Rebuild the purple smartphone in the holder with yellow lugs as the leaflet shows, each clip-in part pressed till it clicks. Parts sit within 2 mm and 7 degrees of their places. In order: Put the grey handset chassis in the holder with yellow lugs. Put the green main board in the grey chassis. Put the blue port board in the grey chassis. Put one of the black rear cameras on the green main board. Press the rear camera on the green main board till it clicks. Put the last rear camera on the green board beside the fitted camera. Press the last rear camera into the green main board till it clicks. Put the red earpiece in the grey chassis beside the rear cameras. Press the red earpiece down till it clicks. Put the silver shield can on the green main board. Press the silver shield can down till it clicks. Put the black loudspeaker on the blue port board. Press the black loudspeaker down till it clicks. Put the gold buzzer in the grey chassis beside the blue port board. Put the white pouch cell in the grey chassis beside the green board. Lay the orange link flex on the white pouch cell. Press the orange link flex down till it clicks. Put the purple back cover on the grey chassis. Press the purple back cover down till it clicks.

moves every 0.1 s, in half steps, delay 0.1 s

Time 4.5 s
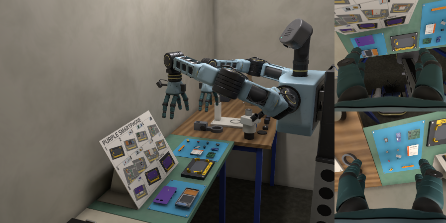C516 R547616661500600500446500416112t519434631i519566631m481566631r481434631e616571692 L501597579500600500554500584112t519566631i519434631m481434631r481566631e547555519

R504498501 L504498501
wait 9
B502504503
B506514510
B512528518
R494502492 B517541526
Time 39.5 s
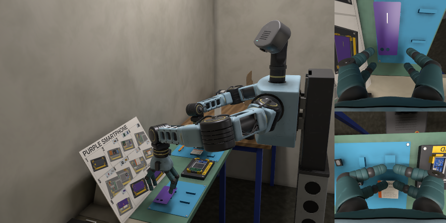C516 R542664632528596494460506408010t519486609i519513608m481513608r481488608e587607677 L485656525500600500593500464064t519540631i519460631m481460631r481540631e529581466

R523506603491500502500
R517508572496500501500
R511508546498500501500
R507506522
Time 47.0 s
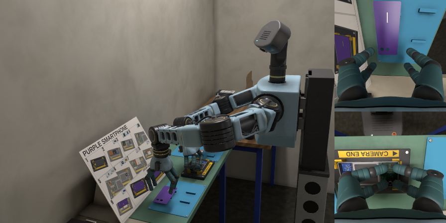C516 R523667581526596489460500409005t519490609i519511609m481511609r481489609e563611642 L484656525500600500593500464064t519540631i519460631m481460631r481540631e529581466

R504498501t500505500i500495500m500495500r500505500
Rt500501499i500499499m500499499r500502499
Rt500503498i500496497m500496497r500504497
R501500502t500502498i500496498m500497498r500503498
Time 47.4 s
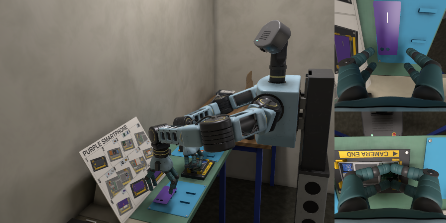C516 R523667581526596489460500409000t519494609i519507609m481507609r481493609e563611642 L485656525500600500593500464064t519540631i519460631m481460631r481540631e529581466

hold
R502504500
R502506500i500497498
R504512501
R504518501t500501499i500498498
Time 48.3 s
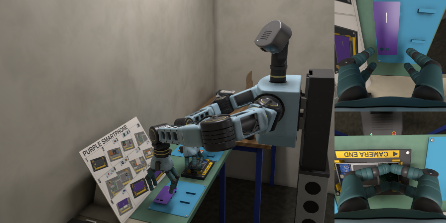C516 R523669581524596489459500409000t519494609i519507609m481506605r481494605e563611642 L485656525499600500593501464064t519540631i519460631m481460631r481540631e529581466

Rt500501499
Rr500500504
Ri500499498
R503518503m500501504
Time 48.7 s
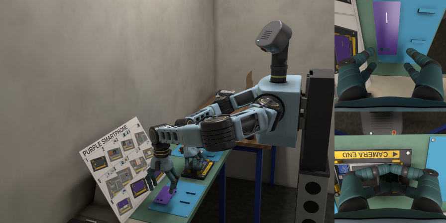C516 R523670581523597489459500409000t519494609i519507609m481506603r481494603e563612642 L485656525500600500593501464064t519540631i519460631m481460631r481540631e529581466

R503504503
R503484503r500499505
R503446503i500498499m500501504
R508414510
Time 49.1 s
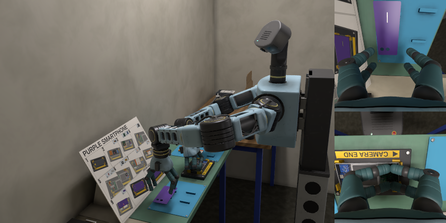C516 R523668581525596489459500409000t519494609i519507608m481507606r481493606e563612642 L484656525500600500593500464064t519540631i519460631m481460631r481540631e529581466

R521404540t500498500i500501500m500502501r500497501
R532418578t500494500i500505500m500506501r500494501
R541450614t500491501i500508501m500509502r500492501
R546476634499498498500
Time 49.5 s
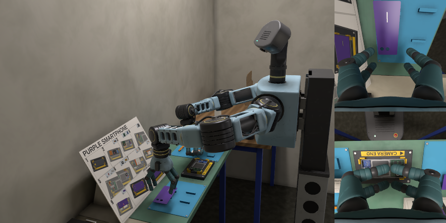C516 R526653589525596489459500409003t519490609i519509608m481510608r481489609e564607649 L485656525500600501593501464064t519540631i519460631m481460631r481540631e529581466

R549496640t500496500m500504500
R551502641t500499500m500501500r500499500
R551504639
R551504641t500501500m500499500
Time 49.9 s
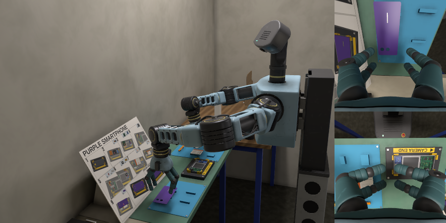C516 R534652613525596488460499408014t519485609i519515609m481516609r481485609e576606668 L485656525500600500593500464064t519540631i519460631m481460631r481540631e529581466

R551504641501500496500i500499500
R553504641r500501500
R551504641m500499500
R551506639
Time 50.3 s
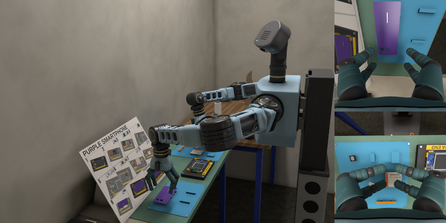C516 R542653637526596488460499408013t519486609i519514609m481515609r481485609e592603681 L485656525500600500593500464064t519540631i519460631m481460631r481540631e529581466

R547520632
R543536616
R532552587
R523560555
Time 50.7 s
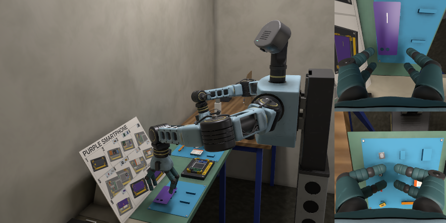C516 R550657659526596487460499408012t519486609i519514609m481514609r481486609e607600688 L485656525500600500593500464064t519540631i519460631m481460631r481540631e529581466

R511554528
R507540512
R503522503
R502508499500500500500
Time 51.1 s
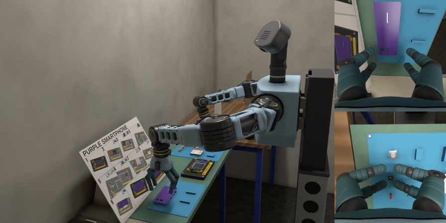C516 R551666665527596488460500408012t519486609i519514609m481514609r481486609e611602688 L485656525500600500593500464064t519540631i519460631m481460631r481540631e529581466

hold
hold
hold
R502512499
R502522499502500500500
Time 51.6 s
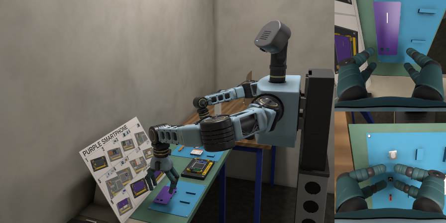C516 R551666664527595488460500408012t519486609i519514609m481514609r481486609e611602688 L485656525500600500593500464064t519540631i519460631m481460631r481540631e529581466

R502528499
R502522499
R502514500
hold
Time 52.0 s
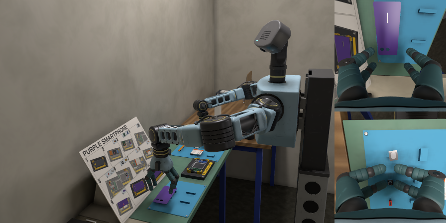C516 R552671664527596488460500408012t519486609i519514609m481514609r481486609e610604688 L485656525500600500593500464064t519540631i519460631m481460631r481540631e529581466

hold
R502500499t500505500i500495500m500495500r500505500
hold
Rt500505500i500495500m500495500r500505500
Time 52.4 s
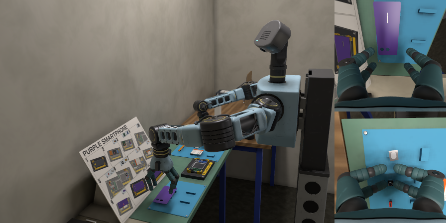C516 R552671664527596488460500408008t519488609i519512609m481512609r481487609e610604688 L485656525500600500593500464064t519540631i519460631m481460631r481540631e529581466

Rt500505500i500495500m500495500r500505500
Rt500505500i500495500m500495500r500505500
Rt500501500i500499500m500499500r500501500
Rt500500498i500498497m500497497r500503497
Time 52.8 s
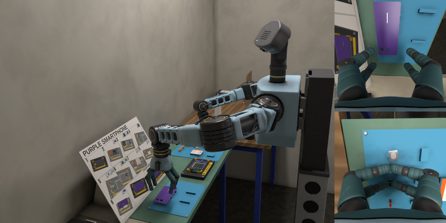C516 R552671664527596489460500408000t519494610i519507610m481509610r481491610e610604688 L485656525500600500593500464064t519540631i519460631m481460631r481540631e529581466

Rt500500498i500499497m500498497
Ri500498498m500497497
hold
Ri500499499m500497498
hold
R502496499
R500486492
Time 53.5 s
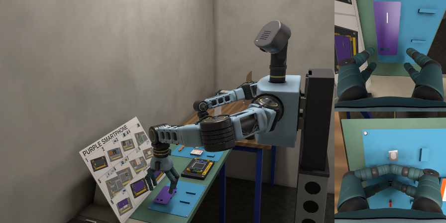C516 R552671664527596488460500408000t519493608i519507608m481509609r481491609e610604688 L485656525500600500593500464064t519540631i519460631m481460631r481540631e529581466

R495472478
R485468445
R476470409
R467478380
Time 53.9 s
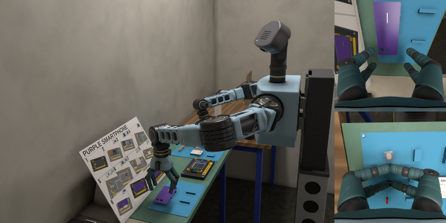C516 R551668661527596489460500408000t519493608i519507608m481509609r481491609e609604688 L485656526500600500593500464064t519540631i519460631m481460631r481540631e529581466

R461484362
R459490353
R460492351
R460492351
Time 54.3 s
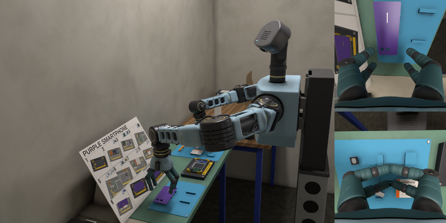C516 R544665638527596489460501408000t519493608i519507608m481509609r481491609e596608682 L485656525500600500593500464064t519540631i519460631m481460631r481540631e529581466

R460492351
R460492351
R460492351
R461492356
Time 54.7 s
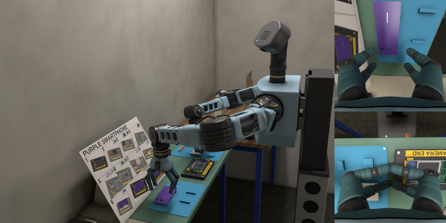C516 R536663612528596489460501408000t519493608i519507608m481509609r481491609e579612668 L485656525500600500593500464064t519540631i519460631m481460631r481540631e529581466

R462494364
R468502384
R474512407
R485520438
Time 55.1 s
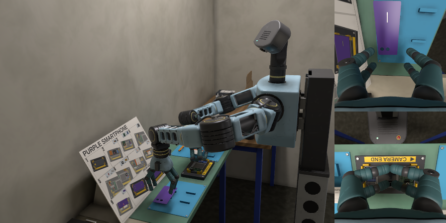C516 R530663588528595489460501408000t519493608i519507608m481509609r481491609e567612650 L484656525500600500593500464064t519540631i519460631m481460631r481540631e529581466

R492522467
R497516487
R500508498
hold
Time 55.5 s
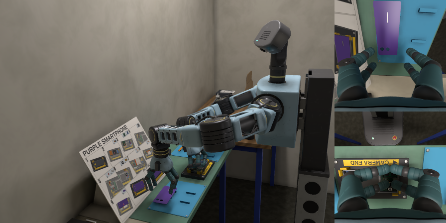C516 R527666579527596489460501408000t519493608i519507608m481509609r481491609e564613642 L485656525500600500593500464064t519540631i519460631m481460631r481540631e529581466

hold
hold
R501504502500500502500
R499510504
R499512504
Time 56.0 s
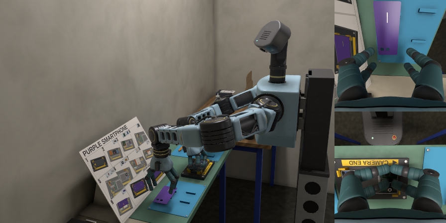C516 R527667579527596489460500408000t519493608i519507608m481509609r481491609e564613642 L485656525500600500593500464064t519540631i519460631m481460631r481540631e529581466

R500510502
hold
Rr500502498
Rt500498501i500501500m500499499r500501499
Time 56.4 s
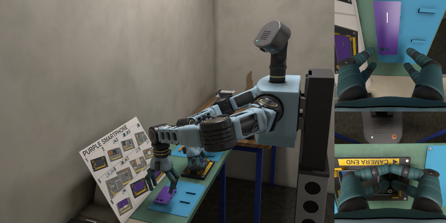C516 R527669580526596488460500408000t519493608i519507608m481509609r481491609e564614642 L485656525500600500593500464064t519540631i519460631m481460631r481540631e529581466

Rt500495501i500505501m500503500r500498500
Rt500493501i500507501m500505500r500496500
Rr500495500
hold
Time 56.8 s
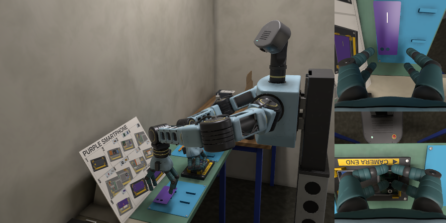C516 R527669580526596488460500408006t519489609i519510609m481511609r481489609e564614642 L484656525500600500593500464064t519540631i519460631m481460631r481540631e529581466

Rr500498500
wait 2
R504494501
R504488501t500505500i500495500m500495500r500505500
R504488501
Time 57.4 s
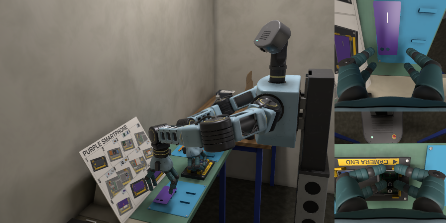C516 R527668579526596488460500408012t519486609i519514609m481514609r481486609e564614642 L484656525500600500593500464064t519540631i519460631m481460631r481540631e529581466

Rt500505500i500495500m500495500r500505500
Rt500505500i500495500m500495500r500505500
R502498500t500505500i500495500m500495500r500505500
Rt500501500i500499500m500499500r500501500
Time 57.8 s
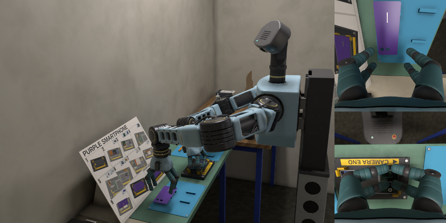C516 R527667580526596488460500408001t519492609i519509609m481509609r481491609e564613642 L485656525500600500593500464064t519540631i519460631m481460631r481540631e529581466

R501500502t500502499i500497498m500497498r500503498
Ri500497498m500497498r500503498
Rt500503498i500496497m500496497r500504497
R503502503t500502499i500497499m500497499r500503499
R504506501
R504512501
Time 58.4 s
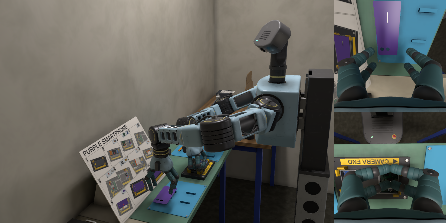C516 R527667580526596488460500408000t519494609i519507609m481506609r481494609e564613643 L485656525500600500593500464064t519540631i519460631m481460631r481540631e529581466

R504520501i500497498
R504526501t500501499i500498498m500498499r500502499
R504530499
R504528501m500499501r500501501
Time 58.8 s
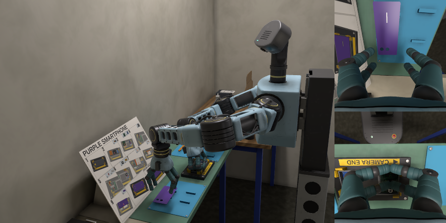C516 R527668580525596489460500408000t519494609i519506609m481505607r481494607e564614642 L485656525499600500593501464064t519540631i519460631m481460631r481540631e529581466

R504526501m500500502r500501502
Rr500501503
R503522503499500496500
R503522503m500501504r500500504
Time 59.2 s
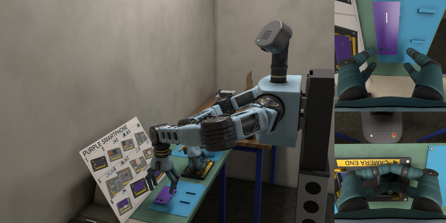C516 R527669580524596489460500408000t519494609i519507609m481505603r481493603e565614642 L485656525500600500593501464064t519540631i519460631m481460631r481540631e529581466

R503518503
R503504503t500501499
R503484503m500501505r500499505
R503450511499494496500
R506420526499486498500t500500499i500499499m500501503
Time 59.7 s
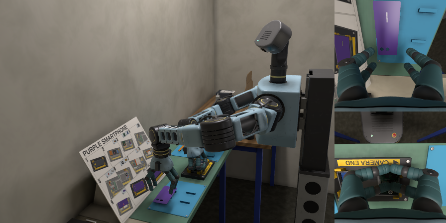C516 R527669580525596489460500408000t519494609i519506609m481506605r481493605e564614643 L484656525500600500593500464064t519540631i519460631m481460631r481540631e529581466

R510422567499468498500t500498499i500501499m500503501r500498501
R514448607500450498500t500494500i500506500m500507501r500494501e511454569
R515476636500438498500t500492500i500509500m500509501r500492501e520452582
R514494648500432498500e530452584
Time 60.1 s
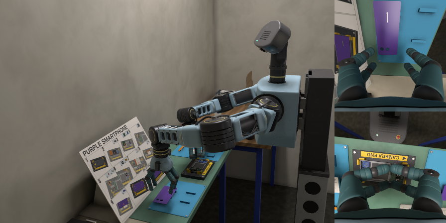C516 R528657589527596493475500403000t519491608i519508609m481509608r481491608e565608650 L485656525500600501593501464064t519540631i519460631m481460631r481540631e529581466

R515502650500430498500m500504500e534448579
R515504650502430499500i500502500m500501500
R517504651502430499500
R517504651502430499500m500499500r500501500
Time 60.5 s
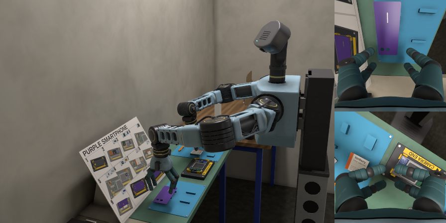C516 R530657615527596504516500401014t519485609i519515609m481516609r481484609e571600665 L484656525500600500593500464064t519540631i519460631m481460631r481540631e529581466

R517504651502430499500i500499500
R517504651502430499500t500501500m500499500
R517504651502430499500
R518506649502430499500
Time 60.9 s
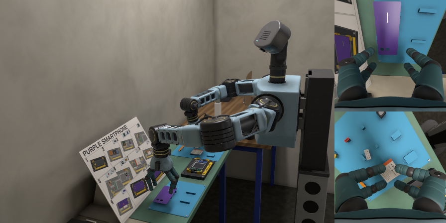C516 R532657641524596515555500416014t519485609i519515609m481515609r481485609e581596677 L485656525500600500593500464064t519540631i519460631m481460631r481540631e529581466

R517508645502432499500
R515514636504436501500
R512526613502446500500
R511536585502460500500
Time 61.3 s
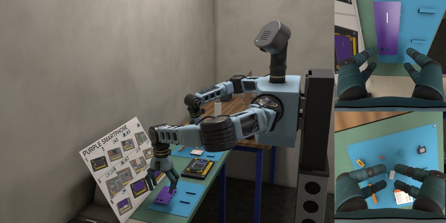C516 R534659666516596524583500445013t519486609i519515609m481515609r481485609e594593685 L485656525500600500593500464064t519540631i519460631m481460631r481540631e529581466

R507538551502476500500
R504534524502488500500
R502522509
hold
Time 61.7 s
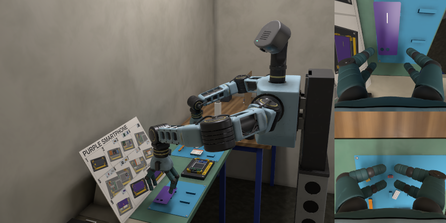C516 R535665678511596527592500461013t519486609i519515609m481515609r481485609e599594687 L485656525500600500593500464064t519540631i519460631m481460631r481540631e529581466

hold
hold
R504510499502502500500
R504520499502504500500
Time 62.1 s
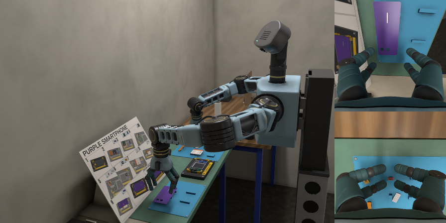C516 R535667678511596527592500461013t519486609i519515609m481515609r481485609e599594687 L485656525500600500593500464064t519540631i519460631m481460631r481540631e529581466

R504526499
R502524499
hold
hold
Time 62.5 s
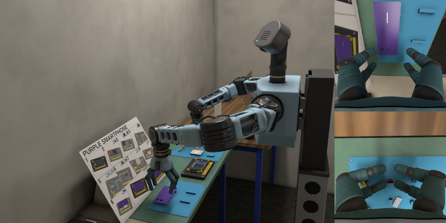C516 R535671678512595528592500460013t519486609i519515609m481515609r481485609e599596686 L485656525500600500593500464064t519540631i519460631m481460631r481540631e529581466

hold
R502500500t500505500i500495500m500495500r500505500
hold
Ri500495500m500495500r500505500
Rt500505500i500495500m500495500r500505500
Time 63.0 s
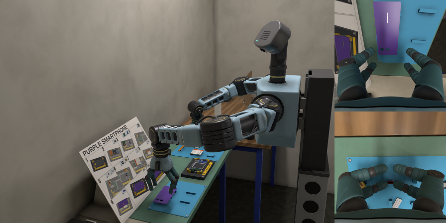C516 R536671678512595528592500460006t519489609i519512609m481512609r481488609e598596686 L485656525500600500593500464064t519540631i519460631m481460631r481540631e529581466

Rt500505500i500495500m500495500r500505500
Ri500495501m500500499r500500499
Rt500500499i500499499m500497498r500503498
Ri500499498m500497497r500503497
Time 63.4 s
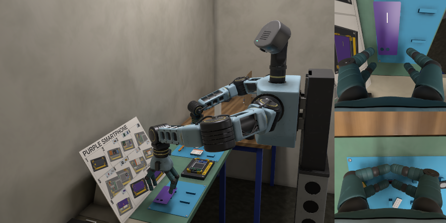C516 R535671678512595528592501460000t519494609i519507610m481510610r481490610e599596686 L485656525500600500593500464064t519540631i519460631m481460631r481540631e529581466

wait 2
Rt500502498i500497497m500495496r500505496
Rt500503498i500496496m500493495r500507495
R500496498t500501500i500498499m500495497r500505497
R500486494t500499501i500501500m500497498r500503498
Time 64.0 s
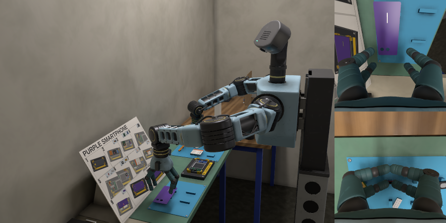C516 R535671678512595528592500460000t519494607i519506607m481510610r481490610e599596686 L485656525500600500593500464064t519540631i519460631m481460631r481540631e529581466

R499474481i500500501
R494468451i500500499
R490470417t500501499i500498499m500496497r500504497
R484478386t500503498i500496497m500494495r500507495
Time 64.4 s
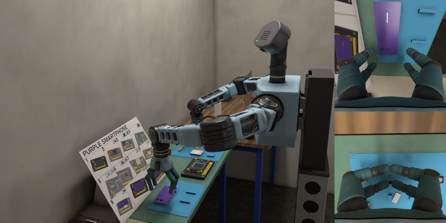C516 R535668675512595528592501460000t519493608i519507608m481510610r481490610e598595686 L485656525500600500593500464064t519540631i519460631m481460631r481540631e529581466

R480484369i500495497m500493495
R478490360t500501499i500498498m500495496r500505496
R478492358t500499500i500501500m500497498r500503498
R478494358
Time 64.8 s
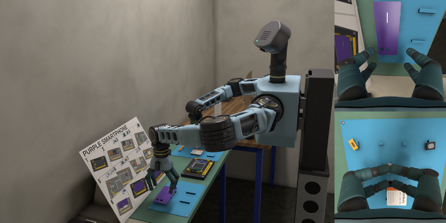C516 R531665653511595528592501460000t519494608i519506607m481510609r481490610e587597680 L485656525500600500593500464064t519540631i519460631m481460631r481540631e529581466

R478494358
R478492358t500501500i500498499m500496497r500504497
R480492359t500503499i500496498m500494496r500507496
R481492357498500501500t500503498i500495497m500493495r500507495
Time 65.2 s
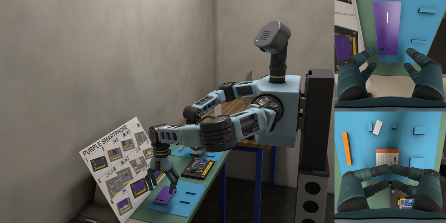C516 R527664628512595528592501460000t519492608i519507608m481510609r481490610e573600667 L485656525500600500593500464064t519540631i519460631m481460631r481540631e529581466

R480494359t500501499i500498498m500495496r500505496
R481494365t500499500i500501500m500497498r500503498
R483498374
R486504393
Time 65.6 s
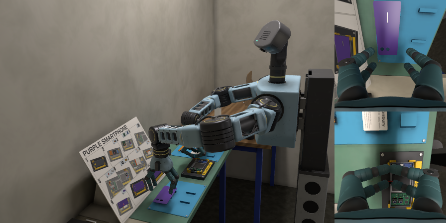C516 R523663603512595528592500460000t519493608i519506607m481510609r481490610e562602649 L484656525500600500593500464064t519540631i519460631m481460631r481540631e529581466

R488514417t500501500i500499499m500496497r500504497
R493520449t500503499i500496498m500494496r500507496
R496522474t500503498i500495497m500493495r500507495
R501516490
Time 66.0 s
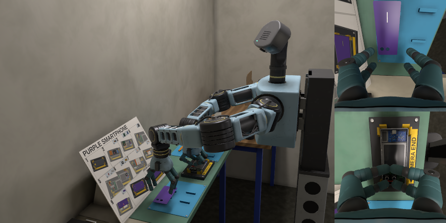C516 R521664587512595528592500460000t519493608i519507607m481510609r481490610e558603634 L484656525500600500593500464064t519540631i519460631m481460631r481540631e529581466

Rt500499500i500500501m500497498r500503497
Ri500501501r500503498
R501498502
R501498502
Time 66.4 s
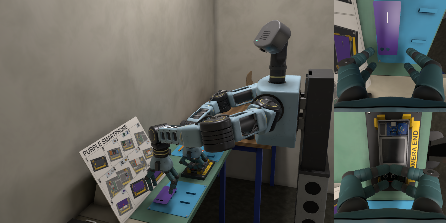C516 R520667585512595527592500460000t519492608i519506608m481510609r481490610e558604632 L485656525500600500593500464064t519540631i519460631m481460631r481540631e529581466

Rt500502499i500498498m500495496r500505496
Rt500503498i500496497m500493495r500507495
R502502500
R502506500498498501500t500501500i500498499m500495497r500506496
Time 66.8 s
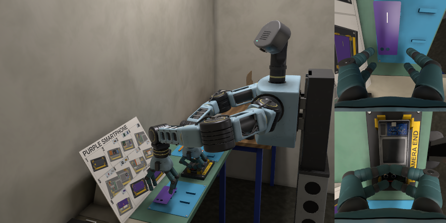C516 R520667586511595527592501460000t519493607i519506607m481510609r481490610e558604633 L485656525500600500593500464064t519540631i519460631m481460631r481540631e529581466

R502508500t500500501i500501501m500497498r500503498
R501510502498498501500
R501508502
hold
